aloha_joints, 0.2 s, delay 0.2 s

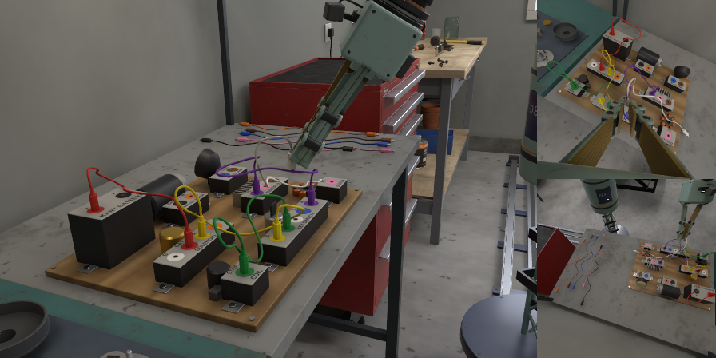R joints -31 45 111 -81 27 123, 810 294 165, 48 -23 -85, -31 -95 8, 11. Torso joints 260. Base. Camera 1008 1030 397, -17 -92 -34, -98 20 -5
[-0.541, 0.788, 1.941, -1.409, 0.466, 2.142, 0.06, 0.260, 0.000, 0.000, 0.000]

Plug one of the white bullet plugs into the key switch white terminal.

[-0.549, 0.868, 1.967, -1.719, 0.459, 2.579, 0.00, 0.260, 0.000, 0.000, 0.000]
